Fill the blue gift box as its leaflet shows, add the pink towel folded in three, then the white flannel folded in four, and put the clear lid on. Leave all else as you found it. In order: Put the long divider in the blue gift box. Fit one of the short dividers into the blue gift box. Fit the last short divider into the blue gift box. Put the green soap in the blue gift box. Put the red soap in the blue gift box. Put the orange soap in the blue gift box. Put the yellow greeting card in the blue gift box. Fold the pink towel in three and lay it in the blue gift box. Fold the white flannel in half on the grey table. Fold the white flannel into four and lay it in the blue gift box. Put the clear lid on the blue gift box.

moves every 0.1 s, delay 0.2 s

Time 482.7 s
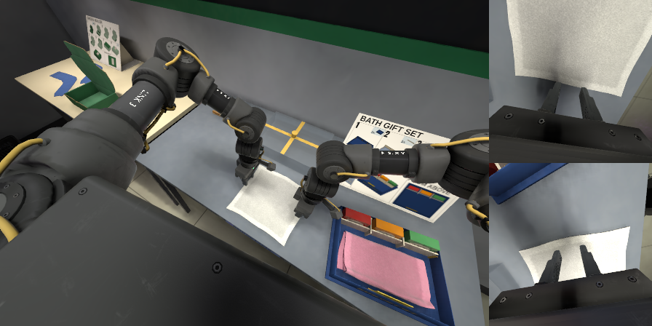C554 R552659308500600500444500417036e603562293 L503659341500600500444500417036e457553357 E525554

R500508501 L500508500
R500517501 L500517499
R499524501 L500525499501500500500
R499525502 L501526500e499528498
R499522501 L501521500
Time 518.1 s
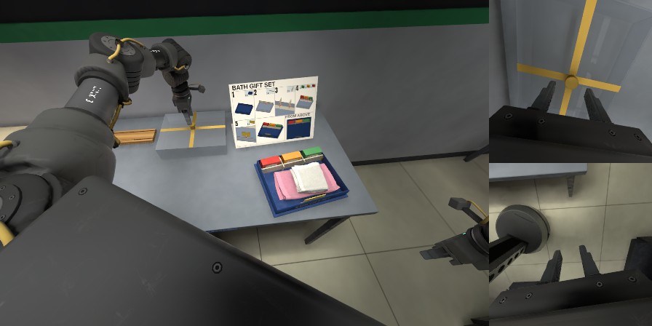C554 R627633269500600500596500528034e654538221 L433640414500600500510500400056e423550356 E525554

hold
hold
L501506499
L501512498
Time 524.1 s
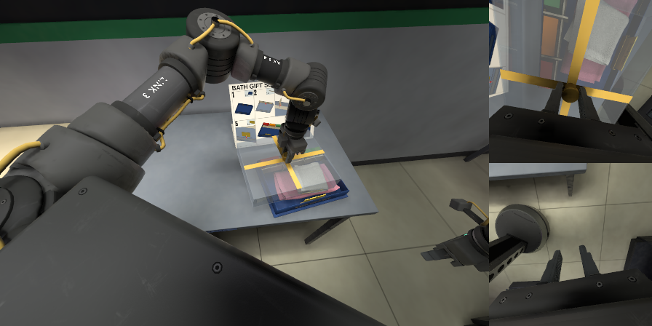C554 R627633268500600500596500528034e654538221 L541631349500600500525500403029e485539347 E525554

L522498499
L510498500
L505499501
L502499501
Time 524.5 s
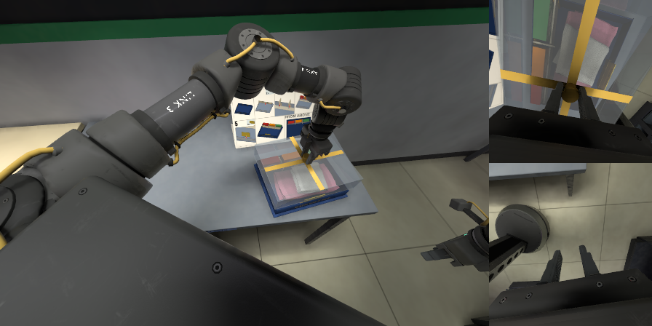C554 R627633268500600500596500528034e653538221 L558632348500600500526500404029e500541337 E525554

L502499500
hold
hold
hold
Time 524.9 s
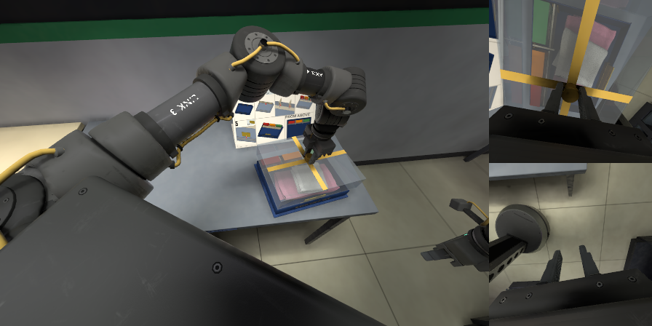C554 R627633268500600500596500528034e654538221 L560632348500600501526501404029e503541335 E525554

hold
hold
L499503500
L498507500499500501500
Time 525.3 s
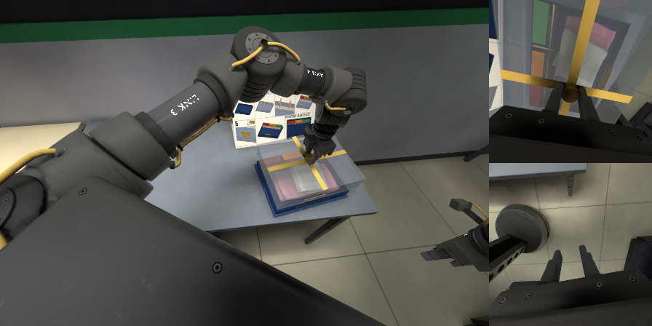C554 R627633268500600500596500528034e654538221 L560632348500600501526501404029e503541335 E525554

L498510500
L499511499
L499512500
L499512500
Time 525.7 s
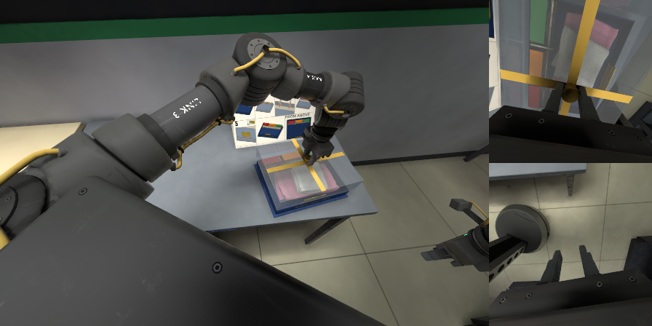C554 R627633268500600500596500528034e654538221 L560635348499600500526500403029e504544335 E525554

L499512500
L500512499
L500512499
L500512499
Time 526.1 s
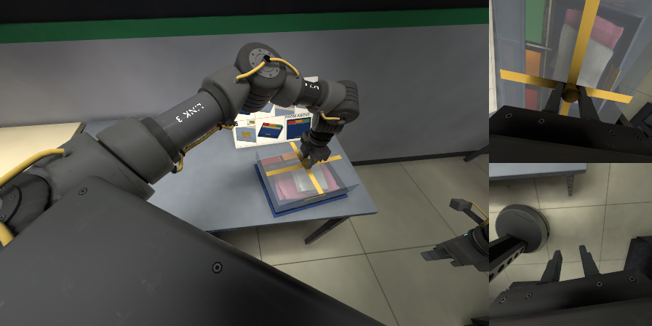C554 R627633268500600500596500528034e654538221 L559640348500600500526500404029e504547335 E525554

L500511500
L500511500
L499511500
L499509500
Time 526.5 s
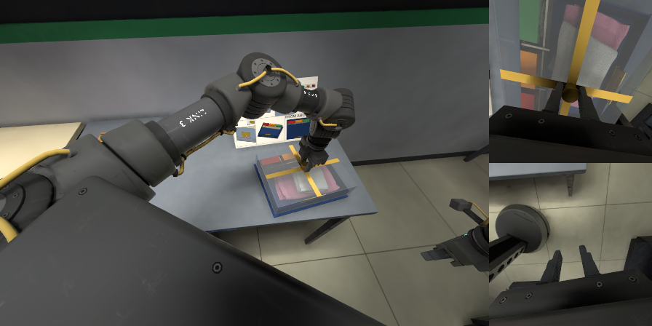C554 R627633268500600500596500528034e654538221 L559646348499600500526500403029e505551334 E525554

L499508500
L500507499
L500504499
hold
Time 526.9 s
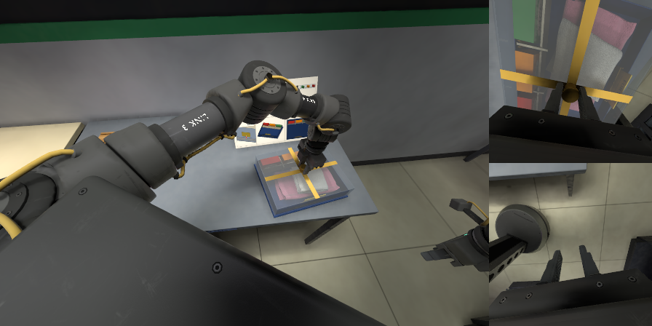C554 R627633268500600500596500528034e654538221 L559650348499600500526500404029e505555334 E525554

hold
L500503500500499500527
hold
hold
L500502500500500500500
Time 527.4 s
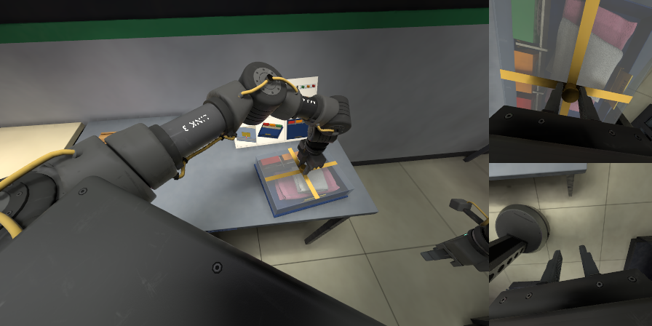C554 R627633268500600500596500528034e654538221 L560650349500600500526500404029e506555334 E525554

hold
hold
hold
hold
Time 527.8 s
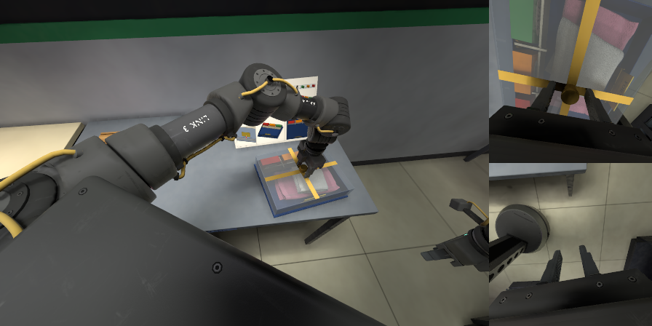C554 R627633268500600500596500528034e654538221 L559651348500600500527500404056e505556333 E525554

hold
L500491500
L499481500
L498467500
L494459499e489467509
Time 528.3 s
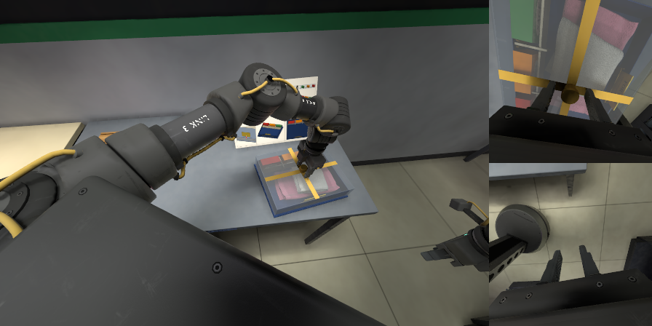C554 R627633268500600500596500528034e654538221 L559650348500600500527500404056e505555334 E525554

L482457498e476463517
L467464496e463467524
L453474494
L444481493
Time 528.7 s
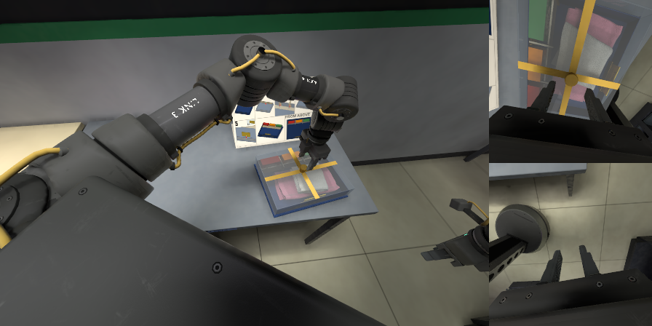C554 R627633268500600500596500528034e654538221 L556635348500600500527500404056e500543338 E525554

L443486493e447480523
L445487493e452476516
L459490494e464482510
L473494495e477491506
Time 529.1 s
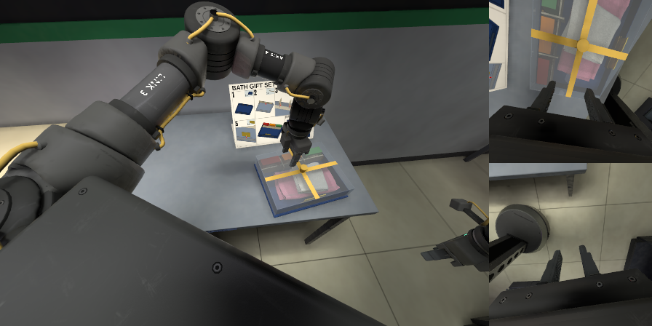C554 R627633268500600500596500528034e654538220 L537626345500600500527500404056e480534348 E525554

L487498498
L494500499
L498500500
hold
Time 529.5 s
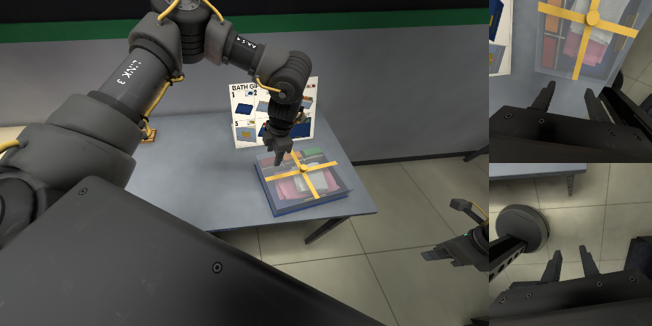C554 R627633268500600500596500528034e654538221 L524623344500600500527500404056e469529351 E525554

L499500500
hold
hold
L500500500
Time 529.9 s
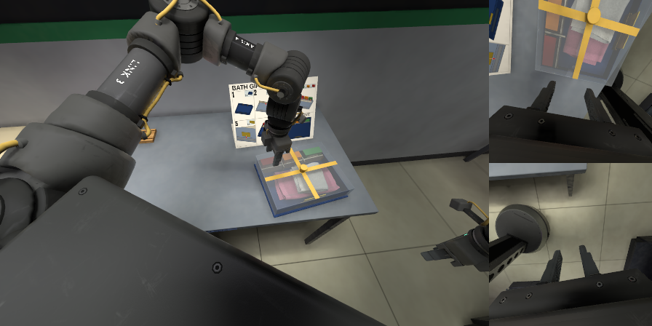C554 R627633268500600500596500528034e654538221 L524623344500600500527500404056e469529352 E525554

hold
hold
hold
hold
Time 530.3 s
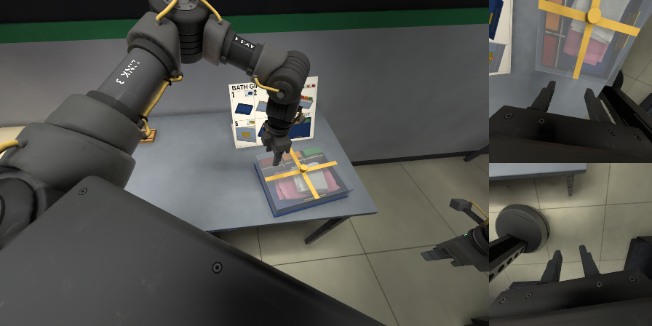C554 R627633268500600500596500528034e654538221 L524623344500600500527500404056e468529351 E525554

hold
hold
hold
hold
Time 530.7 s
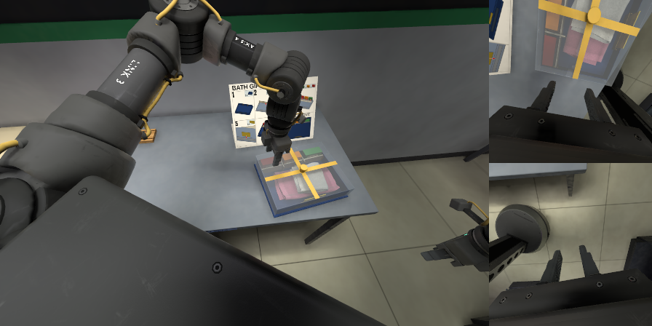C554 R627633268500600500596500528034e654538221 L524623344500600500527500404056e468529351 E525554

done
